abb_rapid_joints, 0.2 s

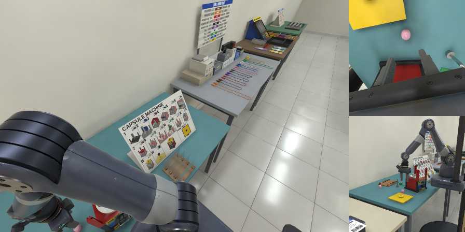R joints -41 42 97 0 42 -51, 376 273 882, 0 -1 -100, 100 4 0, 50. Torso joints 531. Base. Camera -5 93 1560, 47 -54 -70, -75 -66 0
MoveAbsJ [-40.9,41.6,97.1,-0.5,41.7,-50.8], vmax, fine, tool0;
g_MoveTo 50.3;
Set_torso [530.8];
Set_base [0.0,0.0,0.0];

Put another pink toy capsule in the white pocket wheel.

MoveAbsJ [-42.3,47.8,94.8,-0.5,38.0,-44.9], vmax, fine, tool0;
Set_base [0.0,0.1,0.0];
